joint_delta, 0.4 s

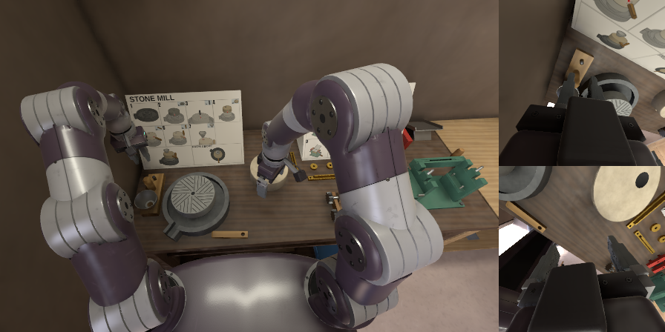R joints -16 13 25 111 0 32 -36, 381 -94 177, 0 0 -100, 79 -62 0, 94. L joints 19 41 13 78 0 48 -4, 514 341 160, 0 -1 -100, 26 -96 1, 28. Torso joints 731. Base. Camera 15 -3 796, 57 -4 -82, -6 -100 0

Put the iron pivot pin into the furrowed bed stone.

L499555538494497407503500 B500500500
